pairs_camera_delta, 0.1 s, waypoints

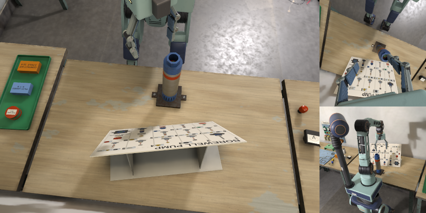R -18 -169 557, 0 40 92, 86 -47 21, 100. Base. Camera 784, 1 -40 -92

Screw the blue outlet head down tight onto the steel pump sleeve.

position x=-12 y=-1 z=-5 rotation rx=+0.1 ry=-0.4 rz=-0.5 | base forward=+0 left=-1 turn_left=+0.0
